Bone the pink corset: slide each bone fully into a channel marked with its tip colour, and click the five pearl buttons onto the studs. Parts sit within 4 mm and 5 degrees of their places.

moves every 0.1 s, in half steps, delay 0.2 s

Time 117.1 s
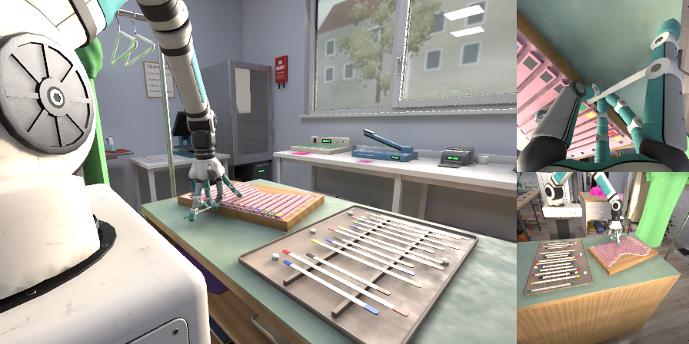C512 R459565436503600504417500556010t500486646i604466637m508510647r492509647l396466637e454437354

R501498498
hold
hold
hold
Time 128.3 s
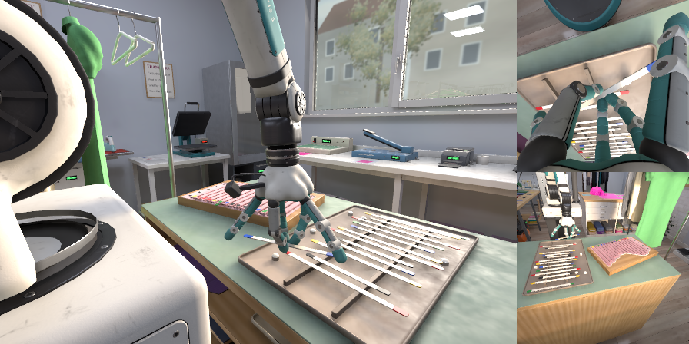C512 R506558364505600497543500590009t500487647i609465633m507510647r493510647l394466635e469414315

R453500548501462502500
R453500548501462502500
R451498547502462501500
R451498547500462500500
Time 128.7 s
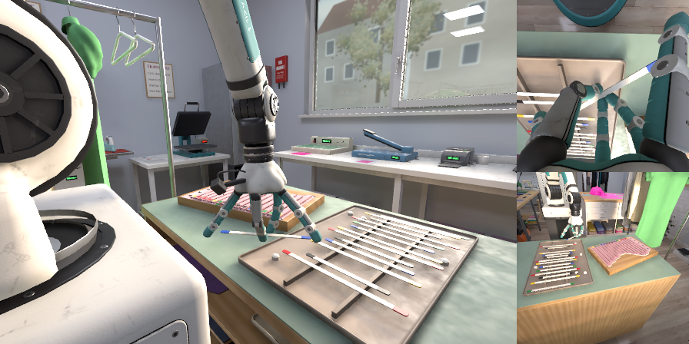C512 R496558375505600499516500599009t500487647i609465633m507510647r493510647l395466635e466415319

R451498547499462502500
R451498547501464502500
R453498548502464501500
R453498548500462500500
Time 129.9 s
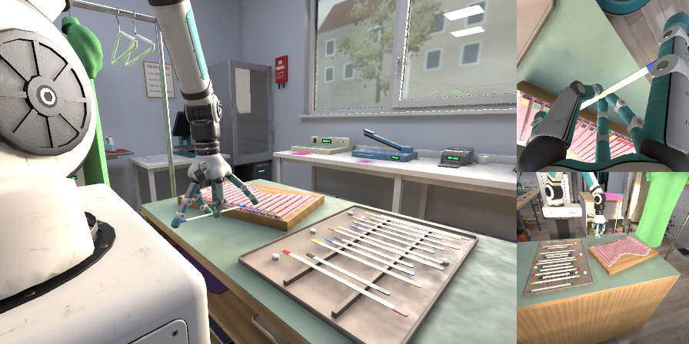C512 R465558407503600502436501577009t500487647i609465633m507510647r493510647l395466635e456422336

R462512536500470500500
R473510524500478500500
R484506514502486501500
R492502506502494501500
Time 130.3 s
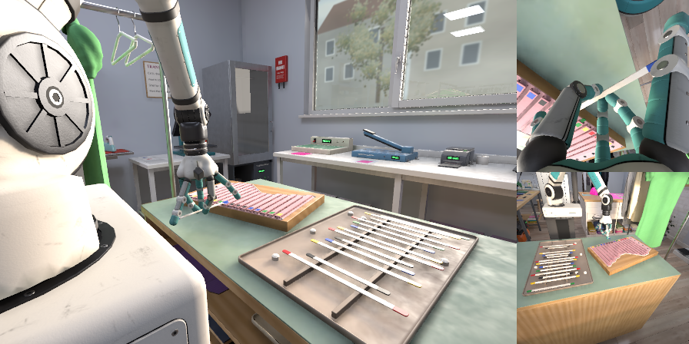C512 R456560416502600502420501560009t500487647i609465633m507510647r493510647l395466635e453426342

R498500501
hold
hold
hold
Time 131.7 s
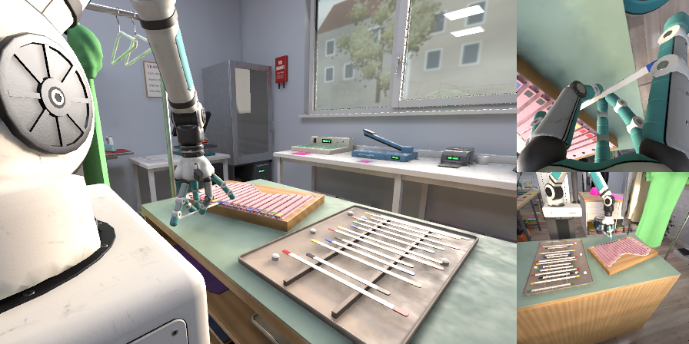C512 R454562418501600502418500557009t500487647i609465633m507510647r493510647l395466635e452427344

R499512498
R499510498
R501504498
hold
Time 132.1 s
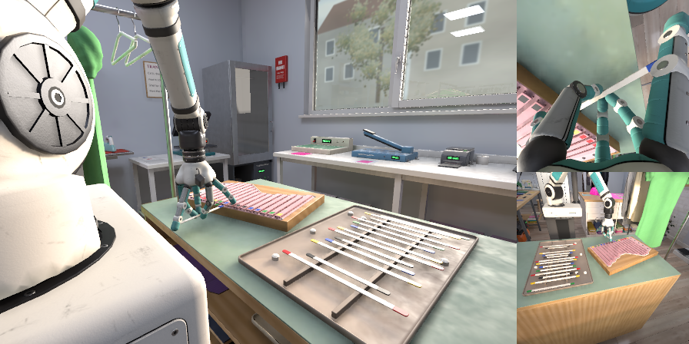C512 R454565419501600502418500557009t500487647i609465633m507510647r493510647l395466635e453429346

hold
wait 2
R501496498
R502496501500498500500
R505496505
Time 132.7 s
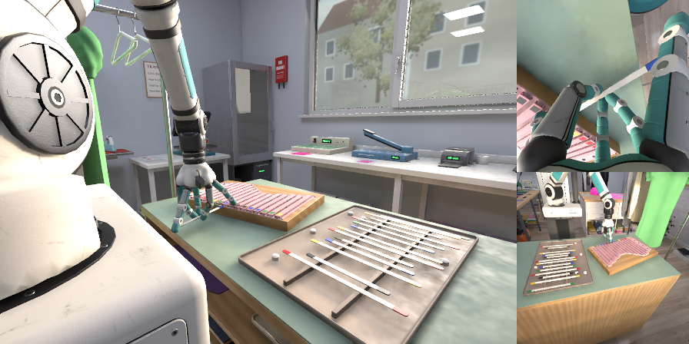C512 R454565419501600502418500557009t500487647i609465633m507510647r493510647l394466635e453429346

R510496511
R516496519
R522496528502500499500
R527496538
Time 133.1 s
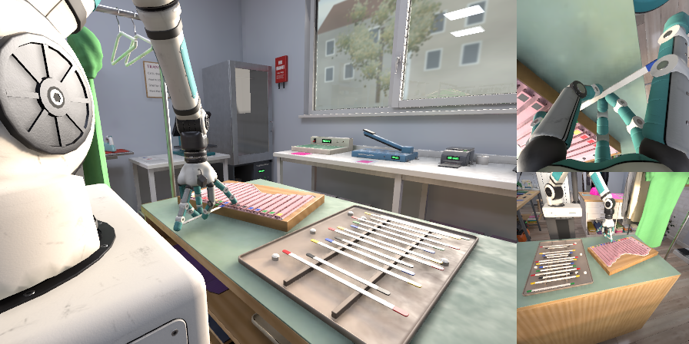C512 R456565421501600502418500557009t500487647i609465633m507510647r493510647l394466635e454430347

R530496543502500499500
R527498538
R521498530
R512498516
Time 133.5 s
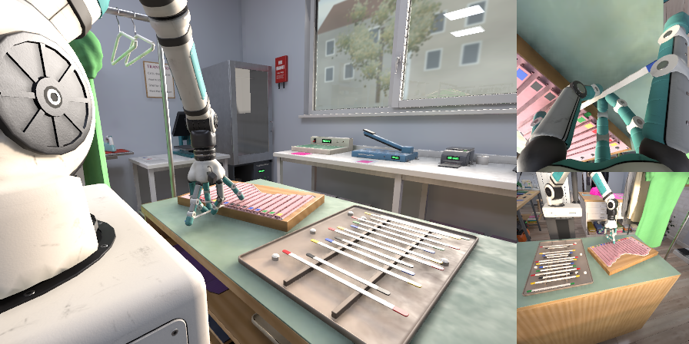C512 R462564429502600503418500557009t500487647i609465633m507510647r493510647l394466635e456434351

R507496506
hold
R501498498
R501498498
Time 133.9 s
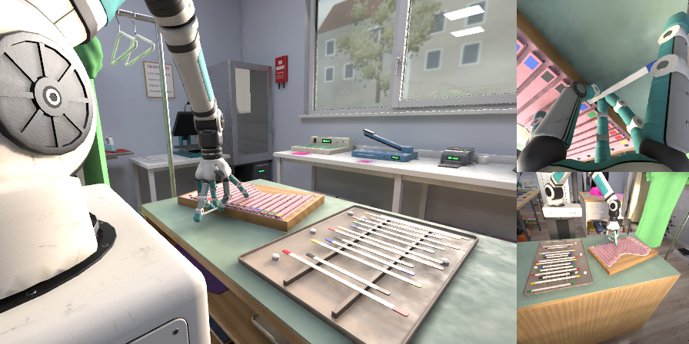C512 R464564433502600504418500557009t500487647i609465633m507510647r493510647l394466635e457436353

hold
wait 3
Rt500502499m500499499r500499499
Rt500499500m500499500r500499500
Rm500501500r500501500
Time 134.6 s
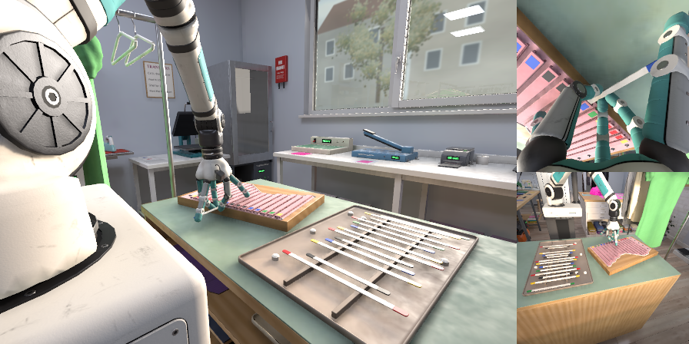C512 R464564433502600504418500557009t500487647i609465633m507510647r493510647l394466635e457436353

Rt500499500m501501500r500501500
Rt500499500r499501500
Rm501501500r499501500
Rt500497500m502503500r498502500
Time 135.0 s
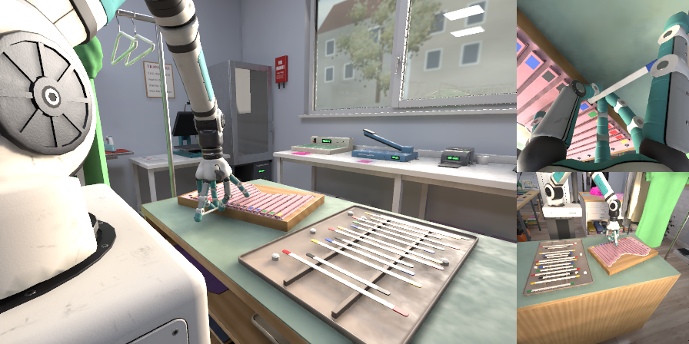C512 R464564433502600504418500557012t500485647i609465633m508510647r492511647l394466635e457436353

Rt500499500i502499498r498503500l497499497
Ri503499497l495498496
Rr499501500l495498496
R494492490
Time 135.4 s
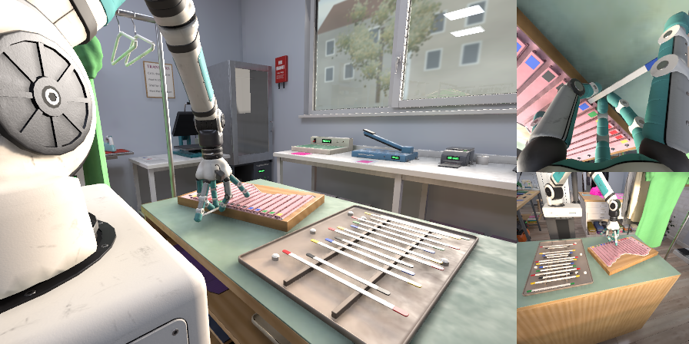C512 R464564433502600504418500557016t500483647i609464633m510513647r491513647l393466634e457436353

R487480478
R476478457i503499497l499500499
R466486433i504499496
R459496419l498499499
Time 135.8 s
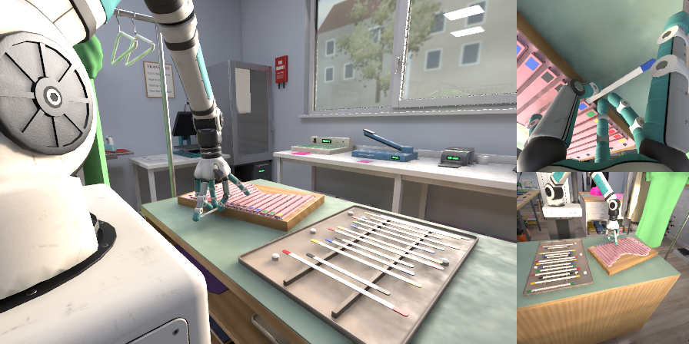C512 R463562430502600504418500557017t500483647i609465633m510513647r490513647l389464631e456432349

R458498415501500498500m500500499
R463500420
R468500432
R479506453l499500499
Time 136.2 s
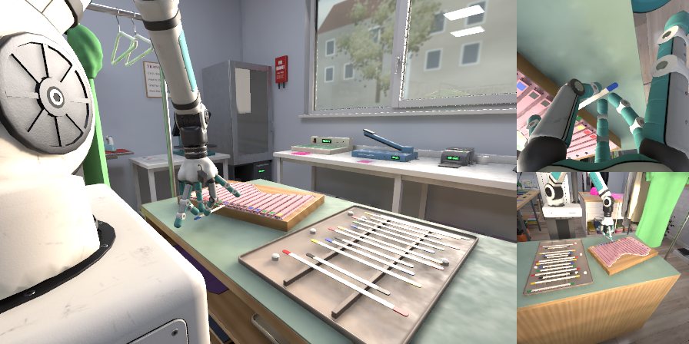C512 R454562414503600504418500557017t500483647i609465632m510513647r490513647l387463629e452424339

R490518477
R502522501
R515512521
R529500539
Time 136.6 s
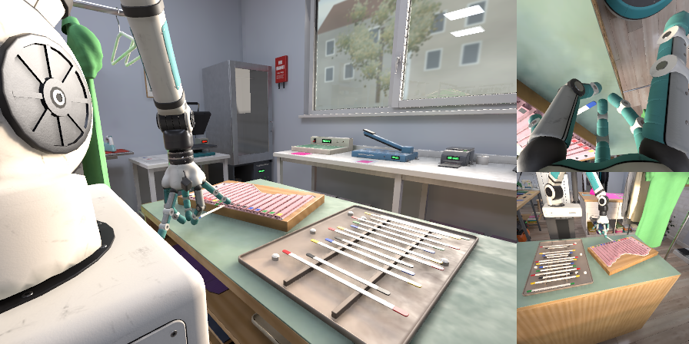C512 R450564406503600504418500557017t500483647i609465632m510513646r490513647l389464631e450423339

R540496554
R544496561r500500499
R547496566
R542496561
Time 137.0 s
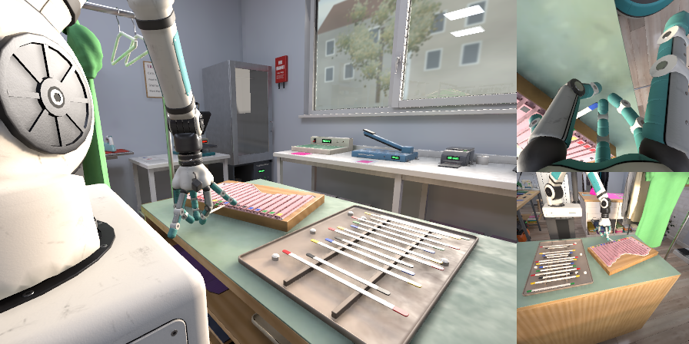C512 R457565415503600504418500557017t500483647i609465632m510513646r491514647l389464631e454428345

R536498551
R527498538
R520498526
R511496515
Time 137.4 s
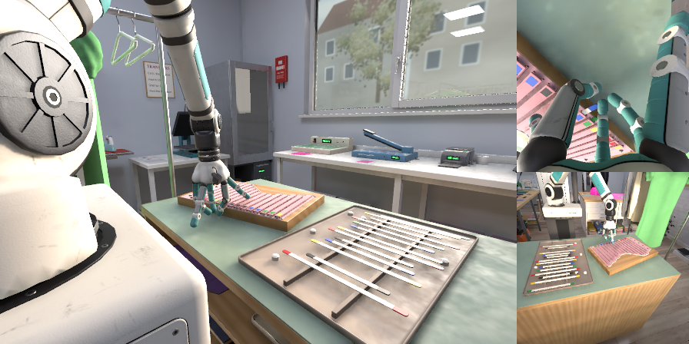C512 R465565428503600504418500557017t500483647i609465632m510513646r491513646l389464631e457434351

R505496505
Rr498500501
hold
Rr497500502
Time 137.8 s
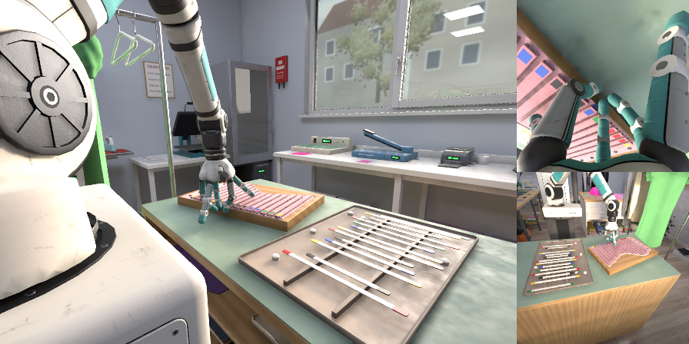C512 R468565431503600504418500557016t500483647i609465632m510513646r493513645l389464631e458435352

R498488493r496500502
R493468488
R500456477500506500500
R517456467500518500500r500500499
R535468462500528500500r501500499
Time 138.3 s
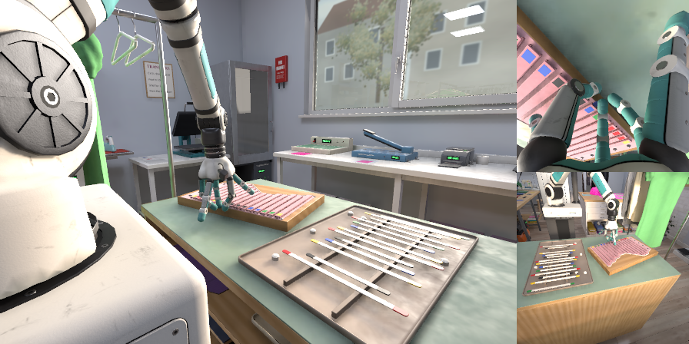C512 R467561430503600504418500557017t500483647i609465632m510513646r489513647l389464631e458431348

R544484458500534500500
R547496454500538500500
R547500452500538500500
R547498452500538500500
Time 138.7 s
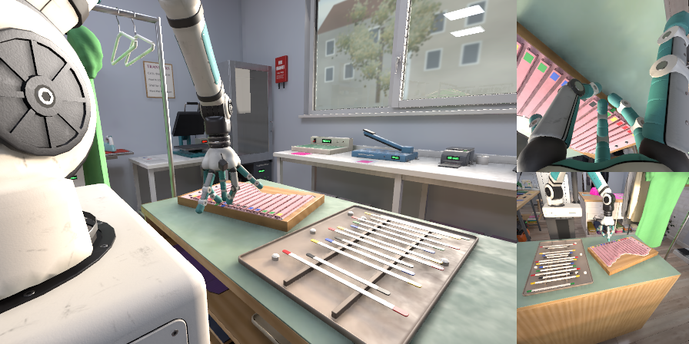C512 R474556422504600504432500573017t500483647i609465632m510513646r490513646l389464631e461426342

R547498454500538500500
R547498454500538500500
R547498452500536500500
R547496452500536500500
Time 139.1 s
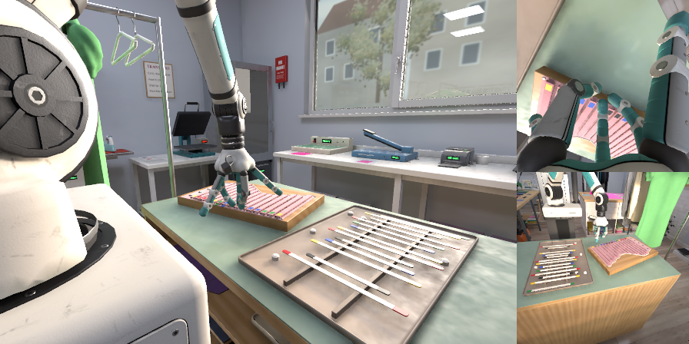C512 R485556412504600503455500589017t500483647i609465632m510513646r490513646l389464631e464423337

R547498454498538499500
R549498455498538499500
R549498455501538498500
R547498452501538498500
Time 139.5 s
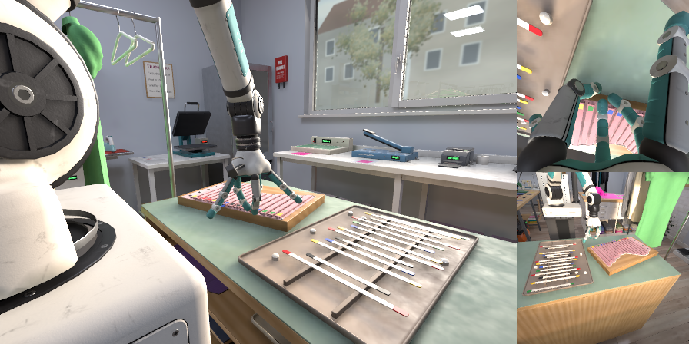C512 R495556403505600501481500598017t500483647i609465632m510513646r490513646l389464631e468422333

R547498454500538500500
R547498452500538500500
R547498452500538500500
R547498452498536499500
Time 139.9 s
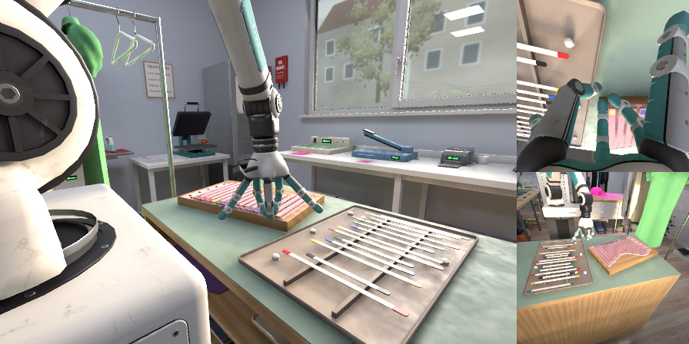C512 R505556393505600500509500600017t500483647i609465632m510513646r490513646l389464631e472420329

R547498454498536499500
R547496454501538498500
R547496454501538498500
R547498452500538500500
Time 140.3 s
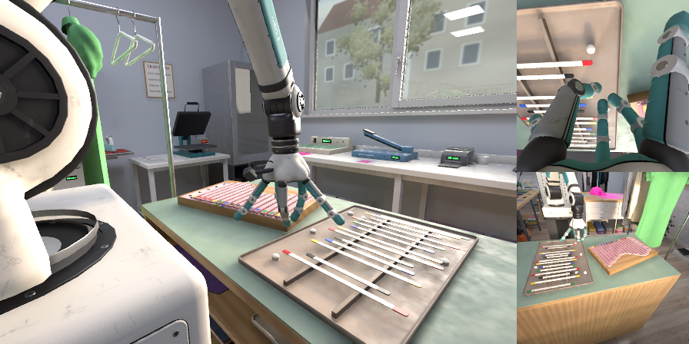C512 R515556384504600498536500593017t500483647i609465632m510513646r490513646l389464631e475419325

R547500452500538500500
R547498454500536500500
R544498458498534499500
R538498464498530499500
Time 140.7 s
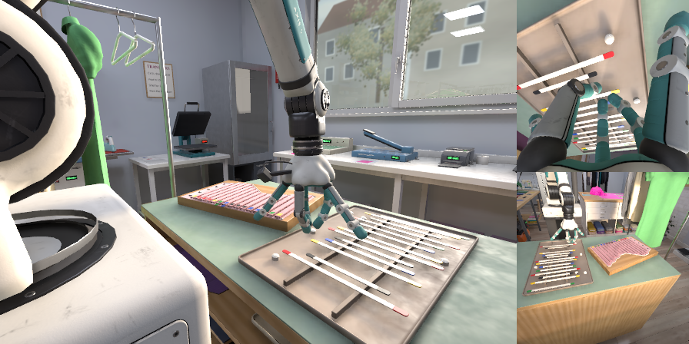C512 R526556374504600497561500579017t500483647i609465632m510513646r490513646l389464631e479419321

R525498474501524498500
R515498483501514498500
R509498490
R506498493
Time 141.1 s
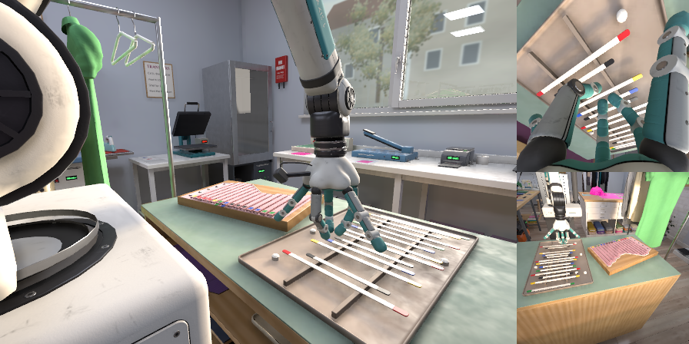C512 R533556368503600496576500565017t500483647i609465632m510513646r490513646l389464631e482419319

R501498496500500500500
hold
hold
hold
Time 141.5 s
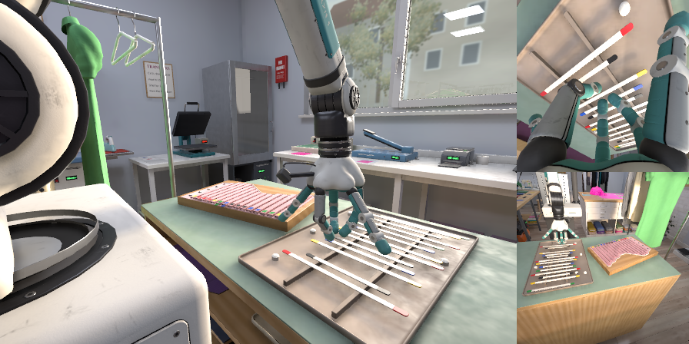C512 R534556367503600496576500565017t500483647i609465632m510513646r490513646l389464631e482419319

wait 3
R493508478
R486522457
R479534437
R477542430
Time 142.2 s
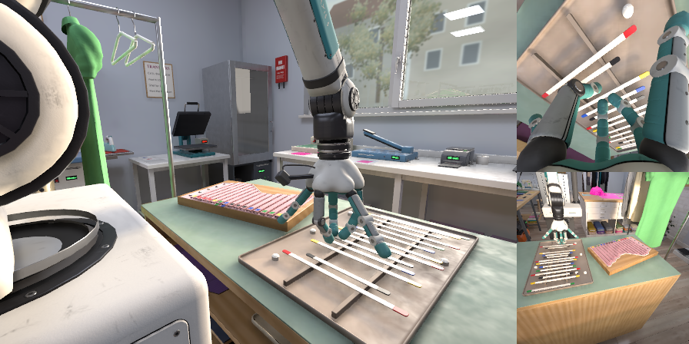C512 R532558363504600496576500565017t500483647i609465632m510513646r490513646l389464631e482419318

R483544446
R490540468
R492528483
R492516490
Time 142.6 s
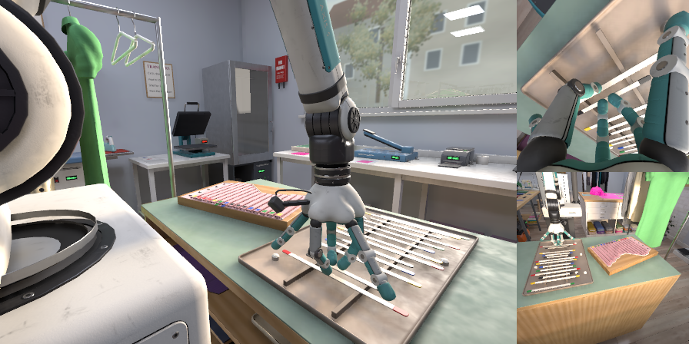C512 R529567353503600496576500565017t500483647i609465632m510513646r490513646l389464631e485419318

R495504495
R497500497
R499498498
hold
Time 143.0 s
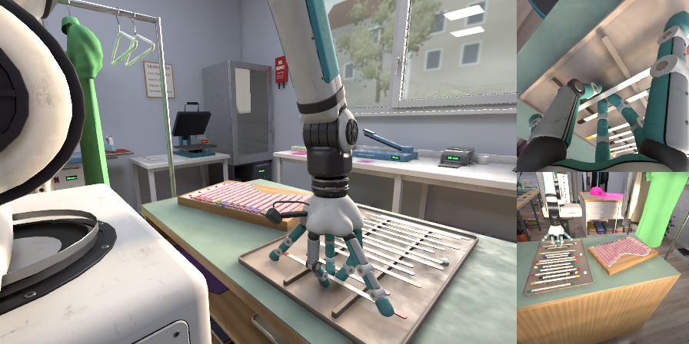C512 R528569352504600496576500565017t500483647i609465632m510513646r490513646l389464631e485420318

hold
Rt500505499m498498500r502498500
Rt500506499m497497500r503496500
Rt500506499m497497500
Rt500503500m497496500r503496500
Rt500502499i503499497m500499499r501498499l499499499
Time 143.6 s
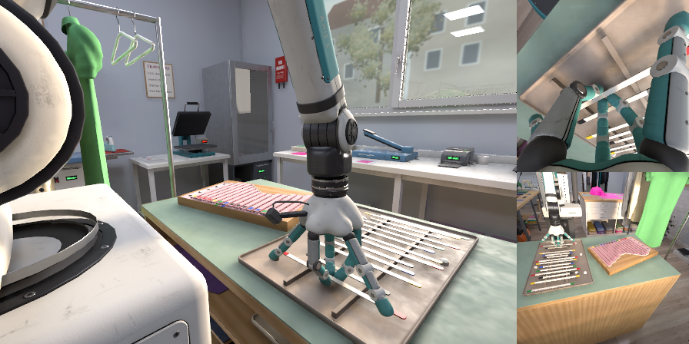C512 R528569352504600496576500565011t500488647i609465632m508512647r492511647l389464631e485420318

Ri502499498m500499498r501498498l501500500
Ri501500499l501500501
Ri500500499m500499499l502501501
Rl504501503
hold
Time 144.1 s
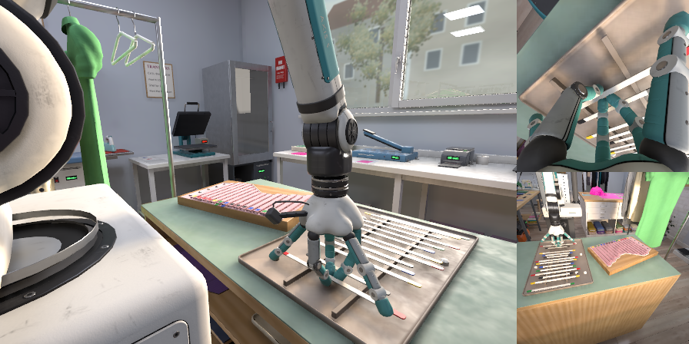C512 R528569352504600496576500565011t500488647i608465633m508511646r492511647l389464631e485420318

R499486498
R499462498t500503498i503499497l502501502
R486446507500494500500
R465446524500484500500
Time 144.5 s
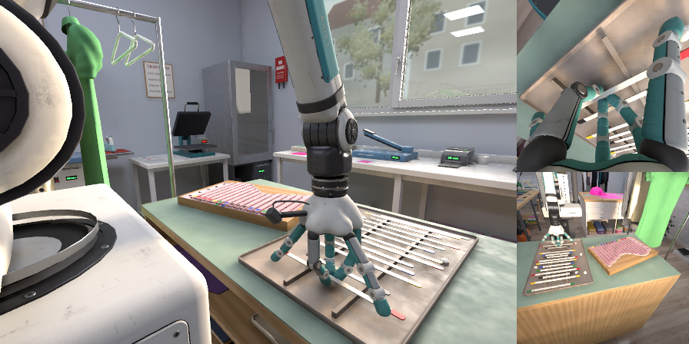C512 R528567352503600496576500565011t500488647i605466636m508512646r492511646l393465634e483418316

R446460540500472500500
R434480549500466500500
R429494552501464502500
R427498551501462502500
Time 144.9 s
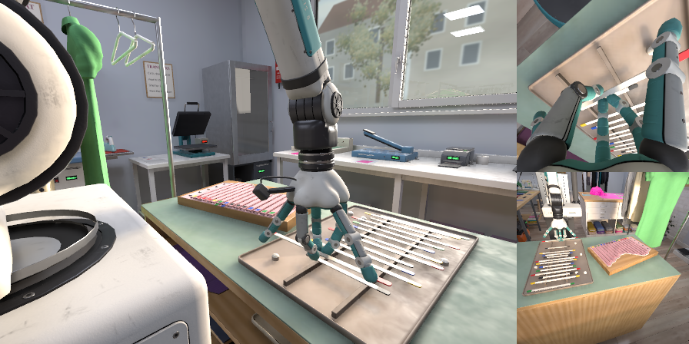C512 R519558358505600496566500575010t500488646i604466637m508512646r492511647l394466635e474415314

R427498551501462502500
R427498551501462502500
R427498551501462502500
R427498551502462501500
